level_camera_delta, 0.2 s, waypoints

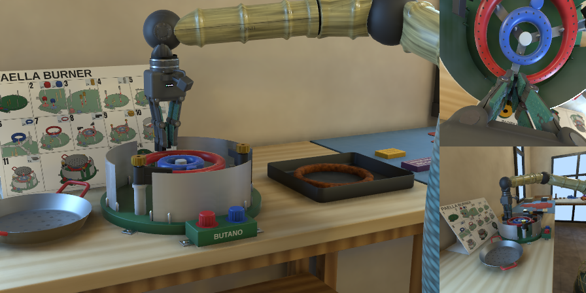R -118 294 1302, 0 100 0, -90 0 -43, 9. Base. Camera 406, 0 24 97, 100 0 0

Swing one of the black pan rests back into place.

R500504500501500501491 B500500500
